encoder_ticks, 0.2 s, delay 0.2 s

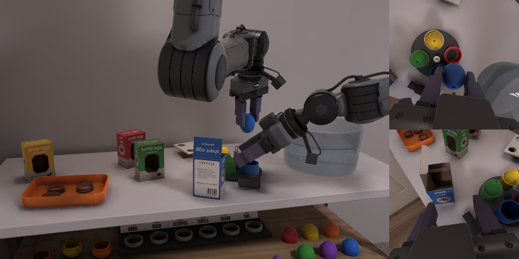R joints -13 18 -60 100 5 -25 -6, 237 118 102, 43 67 -61, 87 -49 6, 64. L joints -5 9 -32 109 -11 -86 66, 381 55 153, 24 -7 -97, 35 -92 16, 40. Torso joints 698. Base. Camera -522 402 371, 95 -21 -25, -21 -98 0
1901,2253,1367,3183,2103,1765,1977,64,1997,2148,1679,3287,1925,1066,2803,40,698,0,0,2048

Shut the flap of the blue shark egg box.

1896,2218,1362,3139,2096,1751,1997,64,1992,2084,1697,3178,1993,990,2868,37,699,0,0,2048
